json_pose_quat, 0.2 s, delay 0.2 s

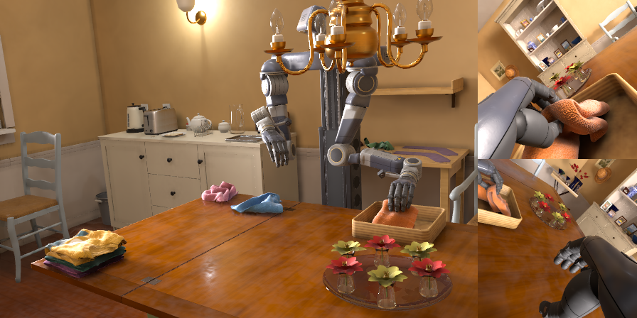R 399 24 973, 16 23 -96, 55 79 28, 60, tips 15 9 124, 21 84 125, 4 85 126, -13 85 122, -28 87 109. L 368 458 838, 61 10 -78, -77 -12 -62, 3, tips 12 -45 121, 26 -60 125, 4 -65 126, -13 -59 123, -28 -57 109. Base. Camera 1897 1068 1362, -75 -63 -19, -63 77 -7
{"right": {"position": [0.399, 0.024, 0.973], "rotation": [0.043, 0.298, 0.944, 0.134], "gripper": 0.060, "thumb": [0.015, 0.009, 0.124], "index": [0.021, 0.084, 0.125], "middle": [0.004, 0.085, 0.126], "ring": [-0.013, 0.085, 0.122], "little": [-0.028, 0.087, 0.109]}, "left": {"position": [0.368, 0.458, 0.838], "rotation": [0.251, -0.719, 0.613, -0.212], "gripper": 0.003, "thumb": [0.012, -0.045, 0.121], "index": [0.026, -0.060, 0.125], "middle": [0.004, -0.065, 0.126], "ring": [-0.013, -0.059, 0.123], "little": [-0.028, -0.057, 0.109]}, "base": [0.000, 0.000, 0.000]}

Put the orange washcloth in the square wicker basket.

{"right": {"gripper": 0.061, "thumb": [0.015, 0.009, 0.125], "index": [0.021, 0.085, 0.125]}, "left": {"position": [0.351, 0.456, 0.822], "rotation": [0.238, -0.723, 0.615, -0.205], "gripper": 0.000, "thumb": [0.021, -0.080, 0.099], "index": [0.020, -0.037, 0.114], "middle": [0.005, -0.048, 0.119], "ring": [-0.013, -0.056, 0.122]}}
